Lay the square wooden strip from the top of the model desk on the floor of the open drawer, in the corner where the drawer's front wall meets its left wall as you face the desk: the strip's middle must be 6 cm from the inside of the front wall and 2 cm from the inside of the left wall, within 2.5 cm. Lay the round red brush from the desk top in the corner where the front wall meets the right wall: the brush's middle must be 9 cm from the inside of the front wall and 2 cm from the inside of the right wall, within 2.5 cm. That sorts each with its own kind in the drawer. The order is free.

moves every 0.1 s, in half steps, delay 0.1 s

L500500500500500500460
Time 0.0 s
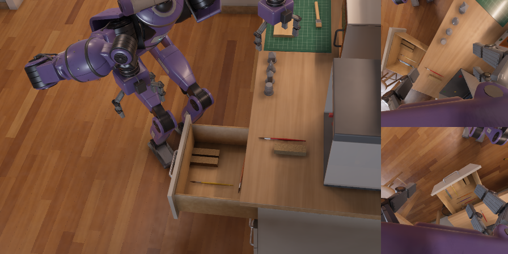C551 R428782506500600500582500557128e352753523 L544773560500600500582500557128e563739638

L501506494500498500460
L501516483500494500460
L505534465499486502500
L507554446497478501460
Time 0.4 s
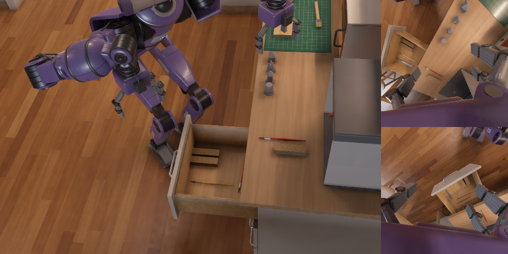C551 R428782506500600500582500557128e352753523 L545776556499600500579501562107e563739635

L505566434497474501460
L505568430497472501460
L507568431497470501460e494512451
L508570429497472501468
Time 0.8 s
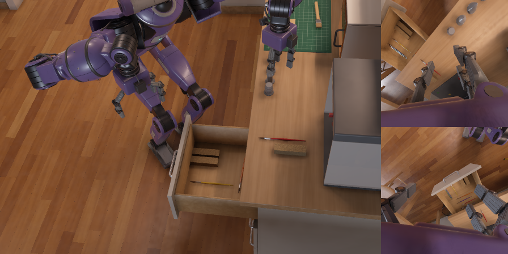C551 R428782506500600500582500557128e352753523 L546791542499600498564502577038e563743624

L508570429496472500500
L508570429496470500500
L506570428496470500500
L506570428496472500500
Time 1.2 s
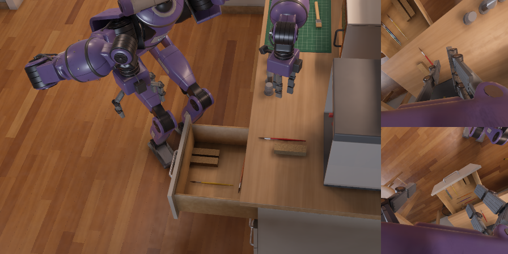C551 R428782506500600500582500557128e352753523 L548806526498600497546504589024e561749611

L507568431496472500500e483528444
L507566431496472500500e479526444
L506558439496476500500e480526452
L504548451497480501500
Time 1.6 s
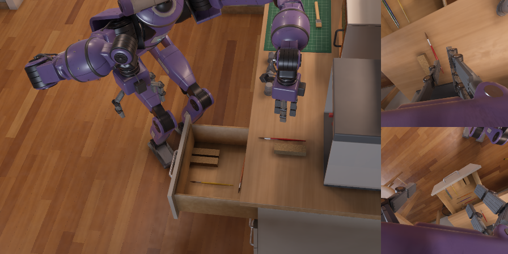C551 R428782506500600500582500557128e352753523 L549821512499600495527506596024e556755599

L505532465497486501500
L504522477498490499500
L501510487
L500502496
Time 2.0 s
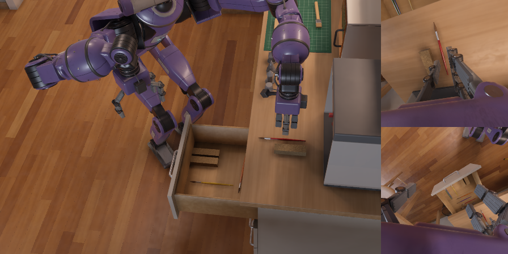C551 R428782506500600500582500557128e352753523 L550826506499600494519506598024e554758594

hold
hold
L500502500
L497518497502498501500
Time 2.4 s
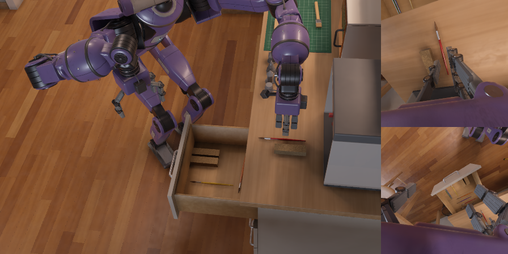C551 R428782506500600500582500557128e352753523 L550826506499600494519506598024e554758594

L496534494504498500500
L495544491
L499542493503498499500
L499532497
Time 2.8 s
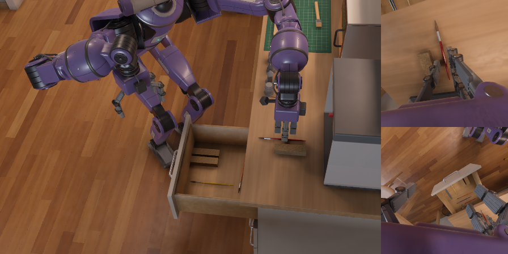C551 R428782506500600500582500557128e352753523 L549834504499600496518504598024e552763590

L498520499
L500510500
hold
L501510498500500500483
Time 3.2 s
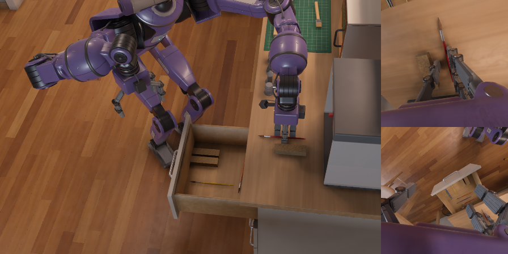C551 R428782506500600500582500557128e352753523 L549836505500600497518503598024e552764590

hold
hold
hold
hold
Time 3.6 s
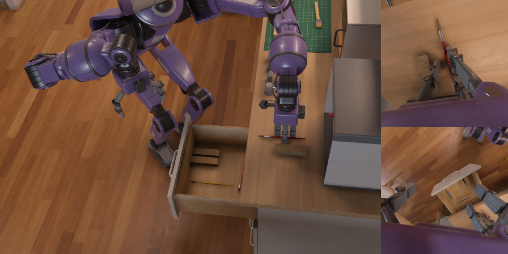C551 R428782506500600500582500557128e352753523 L549836505500600497517503598012e552764590

hold
hold
hold
hold
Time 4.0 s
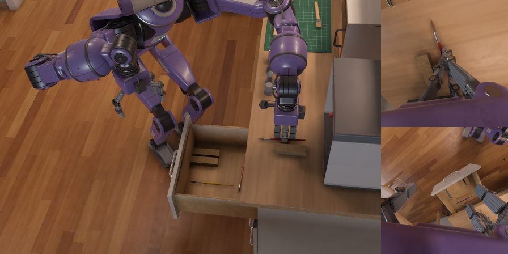C551 R428782506500600500582500557128e352753523 L549836504500600496517504598004e552764590

hold
L500494500
L500484500500502500520
L500484500
L500492500
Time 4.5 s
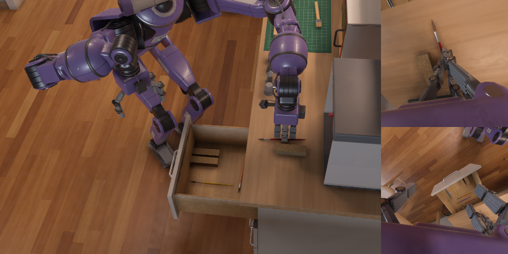C551 R428782505500600500582500557128e352753523 L549834504500600496518504598004e552763590

hold
hold
hold
hold
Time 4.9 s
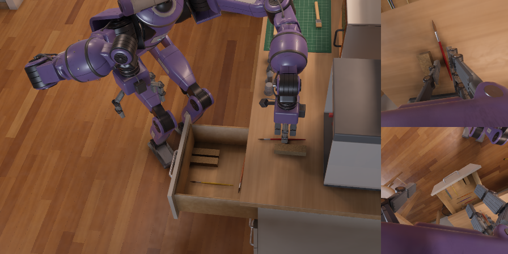C551 R428782506500600500582500557128e352753523 L549834504500600496518504598024e552763590

hold
L502506501500494500500
L502510501500490500500
L502512501500490500500
L502512501500492500500
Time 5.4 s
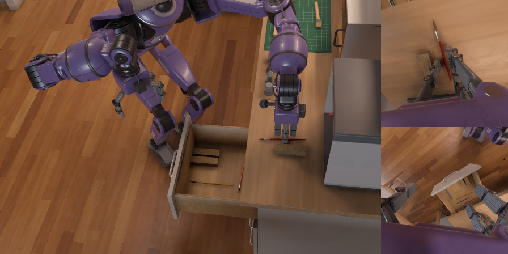C551 R428782506500600500582500557128e352753523 L549835504500600496514504599024e552763590

L500514500500494500500
L500514500
L500510500
hold
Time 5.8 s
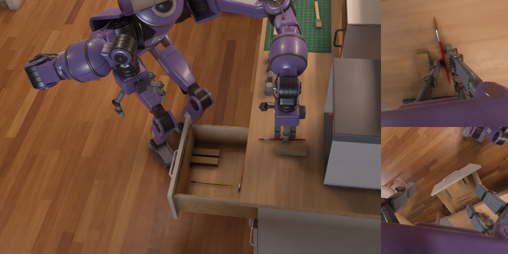C551 R428782506500600500582500557128e352753523 L549837504500600496510504599024e552764590

hold
L500508500500500500483
hold
hold
hold
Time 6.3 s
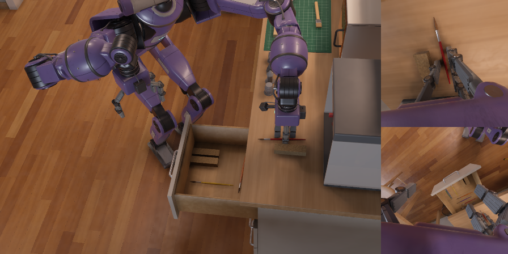C551 R428782506500600500582500557128e352753523 L549838505500600497510503599011e552764590

hold
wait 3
L500488500
L498470499e497478503
L485450493
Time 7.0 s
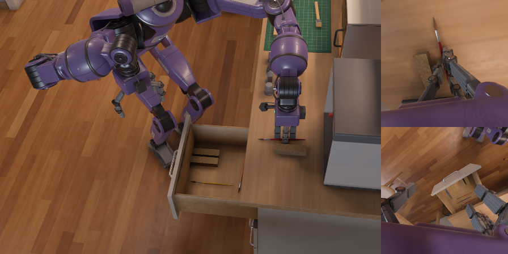C551 R428782505500600500582500557128e352753523 L549836504500600497510504599007e552762590

L467444485497502501500
L441462471496502500500
L417488460494502499500
L405500453493504501500
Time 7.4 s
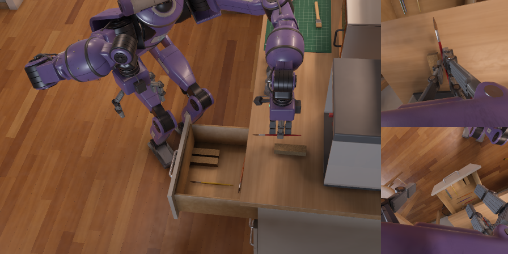C551 R428782506500600500582500557128e352753523 L540827500499600494511506599007e548758586

L405500453493504501500
L406500455493502501500e456496461
L406502455492502503500e455498460
L407502454492504503500e452502461
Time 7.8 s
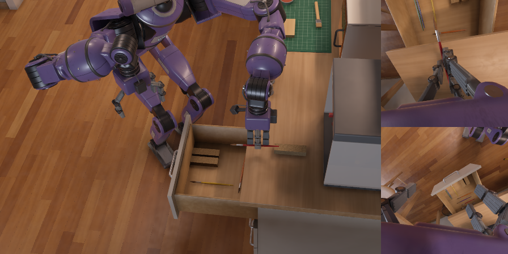C551 R428782506500600500582500557128e352752523 L519827490499599489513511598007e538758577

L407504454491504500500e449504462
L405500453491502500500e441500460
L404502455493502501500e437506460
L409510454493504501500
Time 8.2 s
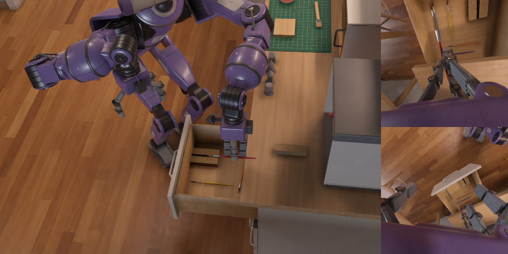C551 R428782506500600500582500557128e352753523 L498827479497599483515517597007e525759568

L412522456493504501500
L429546463493502501500
L448574474493502501500
L472596483
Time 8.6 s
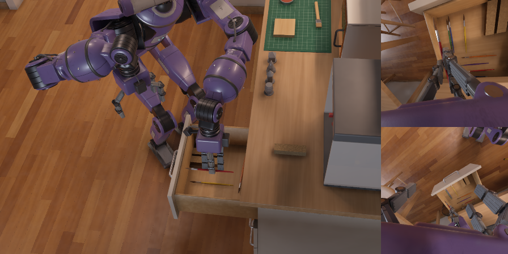C551 R428782506500600500582500557128e352753523 L480835471496598479517521596007e513767561

L490604489
L496604494
L497598497
L497584497
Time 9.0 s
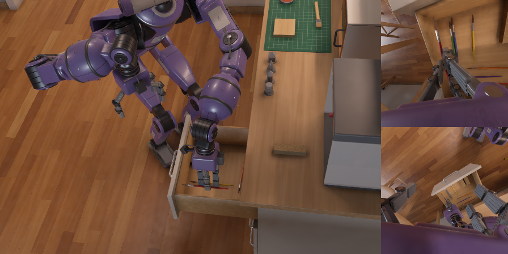C551 R428782506500600500582500557128e352753523 L477857468496597478518522596007e509780559

L497568497
L499546497
L498528499
hold
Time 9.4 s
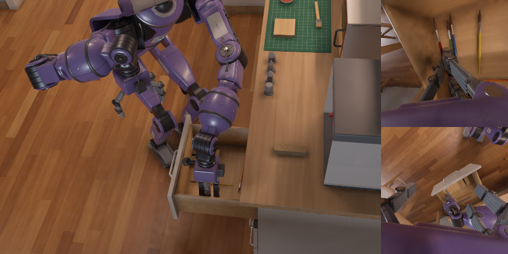C551 R428782506500600500582500557128e352753523 L477870468496597478518522596007e506788558

L500502500
hold
L500500500
L500502500
L497510497
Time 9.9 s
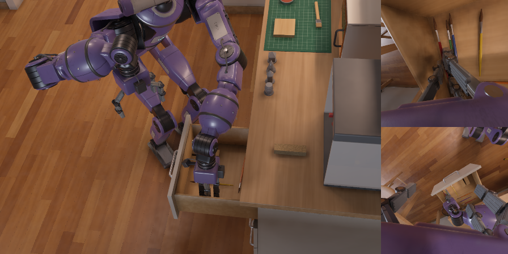C551 R428782506500600500582500557128e352753523 L477871468496597478518523596007e506788558

L494518495
L492526494
L496528494
L497524497
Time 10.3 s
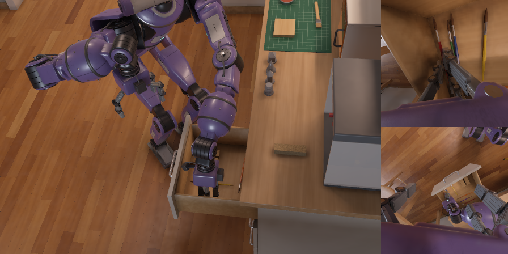C551 R428782506500600500582500557128e352753523 L475876467496597478518522596007e502792557

L499518497
L498516499
L500514500500500500505
hold
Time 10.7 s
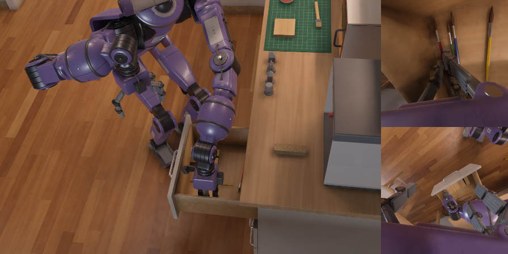C551 R428782506500600500582500557128e352753523 L475880466496597478518523596007e500795557

hold
hold
hold
hold
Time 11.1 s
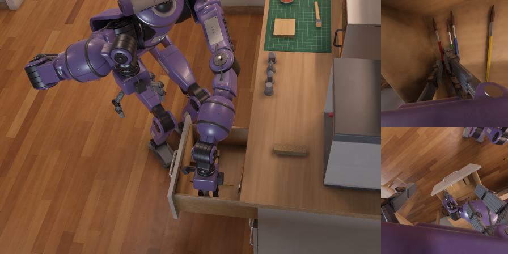C551 R428782506500600500582500557128e352753523 L475880466496597478518523596012e500795557

hold
hold
L499486502
L501466503
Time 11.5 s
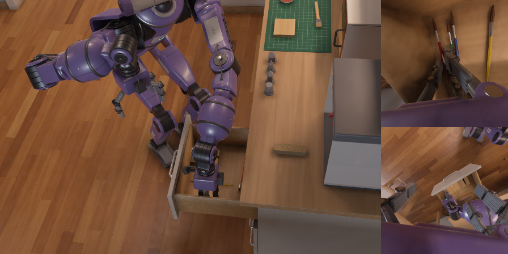C551 R428782506500600500582500557128e352753523 L475879466496597478518523596012e501794557

L503444503
L503430508503500499500
L512418512507500499500e517442501
L521412516512500499500e514438504
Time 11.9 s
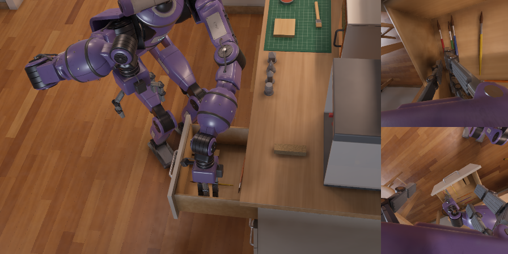C551 R428782506500600500582500557128e352753523 L477864468497598480518521596012e506784558

L528408521514500498500
L532406526516500498500
L535404525517500497500
L541406525517500497500
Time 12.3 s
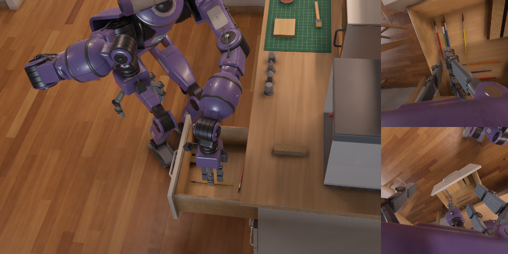C551 R428782506500600500582500557128e352753523 L483844473499599490518510598012e509771559

L551416527516500498500
L570430529513500499540
L585454530510500498540
L597476528505500498540
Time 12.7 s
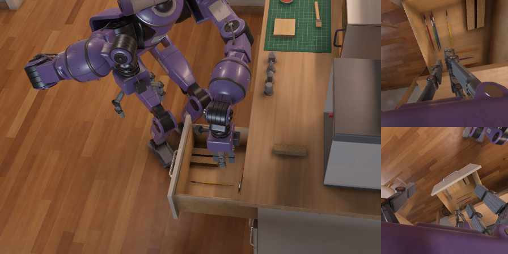C551 R428782506500600500582500557128e352753523 L498828479500600499518501598014e515764562

L600490527503500499540
L602494526502500501530
L602496526
L602496526
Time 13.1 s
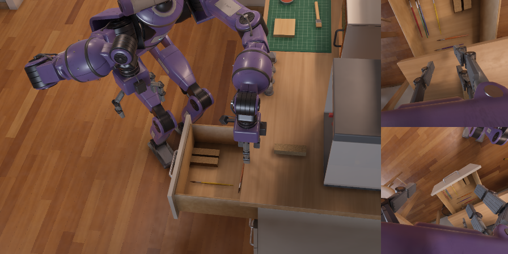C551 R428782506500600500582500557128e352753523 L520827485500600500518500598056e528763569

L600496525
L597496524
L582498522
L564498518
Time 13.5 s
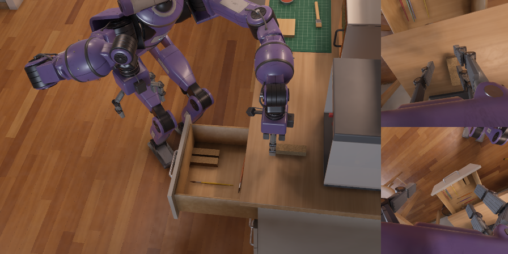C551 R428782506500600500582500557128e352753523 L541826491499600500518500598056e537764575

L543498511
L526498505
L512500503
hold
